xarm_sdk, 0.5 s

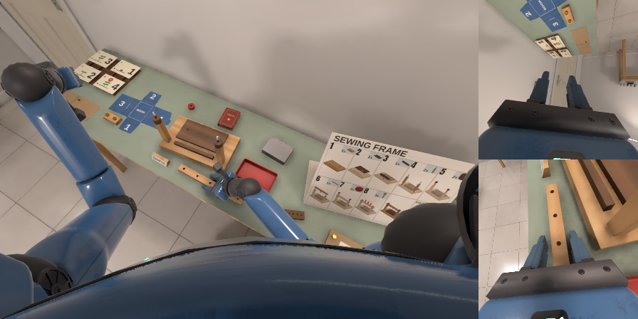R 420 69 19, 44 60 -67, 81 -59 0, 45. L 630 416 368, 72 26 -64, -34 94 0, 36. Base. Camera 93 -7 828, 45 -5 -89, -12 -99 0
right.set_servo_cartesian([420.0, 68.5, 19.3, -179.6, -47.9, 53.6])
right.set_gripper_position(404)
left.set_servo_cartesian([629.9, 415.6, 367.5, -179.8, 49.9, -160.3])
left.set_gripper_position(327)
base.move(0.0, 0.0, 0.0)

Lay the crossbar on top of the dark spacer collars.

right.set_servo_cartesian([420.3, 68.6, 22.7, -179.6, -47.9, 53.6])
right.set_gripper_position(151)
left.set_servo_cartesian([630.0, 415.6, 367.5, -179.8, 49.9, -160.3])
